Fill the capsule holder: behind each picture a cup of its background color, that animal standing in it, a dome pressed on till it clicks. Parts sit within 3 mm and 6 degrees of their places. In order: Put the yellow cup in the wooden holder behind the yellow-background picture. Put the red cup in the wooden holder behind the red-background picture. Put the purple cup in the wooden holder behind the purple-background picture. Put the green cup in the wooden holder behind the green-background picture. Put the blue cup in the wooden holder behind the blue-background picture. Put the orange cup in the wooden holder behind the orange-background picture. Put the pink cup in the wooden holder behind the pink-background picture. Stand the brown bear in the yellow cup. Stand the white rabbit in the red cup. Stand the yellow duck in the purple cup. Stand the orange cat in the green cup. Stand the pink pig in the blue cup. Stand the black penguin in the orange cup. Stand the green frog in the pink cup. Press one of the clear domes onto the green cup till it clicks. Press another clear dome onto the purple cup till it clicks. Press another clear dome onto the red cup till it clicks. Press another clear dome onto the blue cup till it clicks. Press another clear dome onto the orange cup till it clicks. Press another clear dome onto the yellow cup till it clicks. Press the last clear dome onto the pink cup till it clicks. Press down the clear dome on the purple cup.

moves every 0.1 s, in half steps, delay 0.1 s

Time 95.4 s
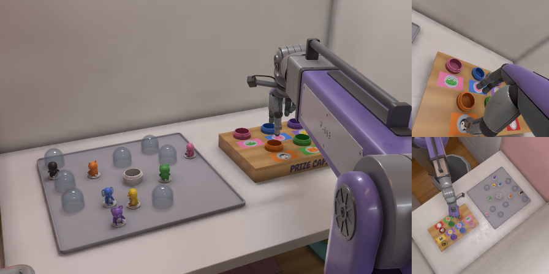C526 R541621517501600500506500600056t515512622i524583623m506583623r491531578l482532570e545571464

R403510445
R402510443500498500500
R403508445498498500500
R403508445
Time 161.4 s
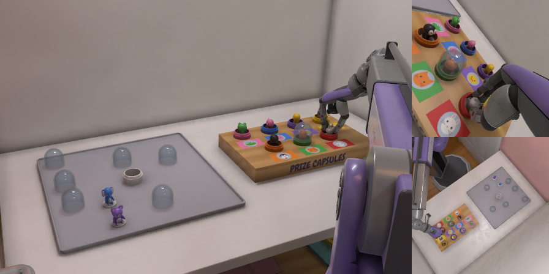C526 R586634543500600500427500569015t515530622i524561623m507559623r492529571l483531562e601582502

R495478497t500486499i500513500m500514500l500501506
R490456494t500488500i500513500m500514500r499501505
R469442481t500490500i500512500m500512500l500502505
R442446462t500491501i500512500m500512500r500501503l500501502
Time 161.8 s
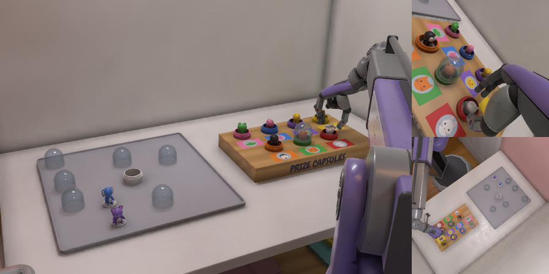C526 R585628542500600500427500568044t515517622i524575623m507575623r491531575l482531567e601578502

R416460448500502500500t500490500i500512500m500512500l500501502
R404482440t500489500i500512499m500512500l500501502
R401500437500502500500t500488500i500511498m500511500
R399506435t500490500i500510498m500510500
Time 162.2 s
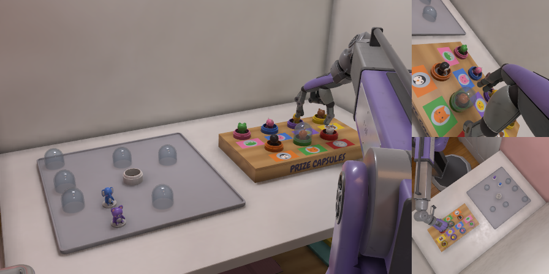C526 R568622532500600500428500569070t515505622i524590623m507590623r492531578l482532570e588571492

R399508435i500506499l500500501
R401508437500502500500
R399508435
R399506435
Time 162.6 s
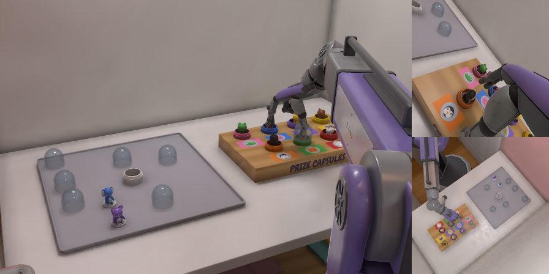C526 R548624519501600500429500570086t515497622i524598621m507597623r492532578l482532570e570572479

R401506437
R401506437499502502500
R401508437
R401508437500502500500
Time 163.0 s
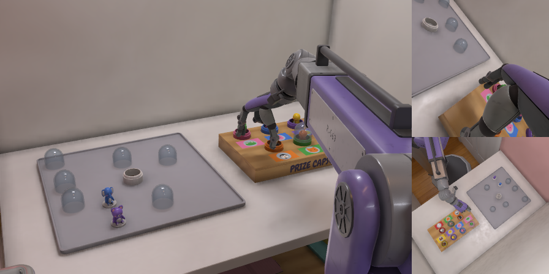C526 R527626506500600500429500571086t515497622i524598621m507598623r492532578l482532571e552574466

R401508437
R401508437
R401508437499502502500
R401506437
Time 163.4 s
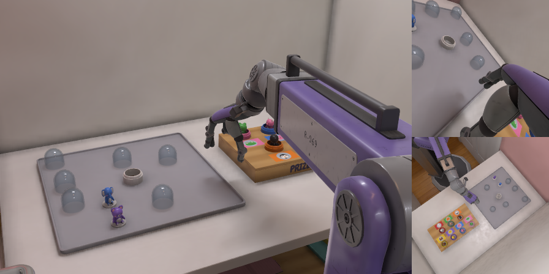C526 R507628493501600500430501571086t515497622i524598621m507598623r492532578l482532571e536575453

R401506437
R401508439500502500500
R406510440
R413510442
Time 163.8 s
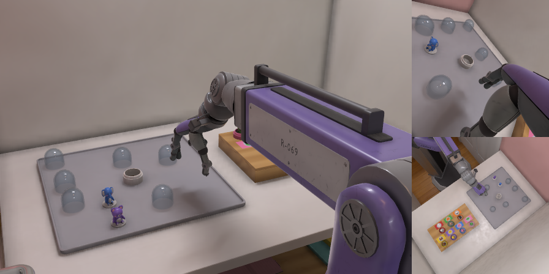C526 R487629481501600500431501573086t515497622i524598621m507598623r492532578l482532571e519576441

R429512453500500502500
R452514470
R474510484
hold
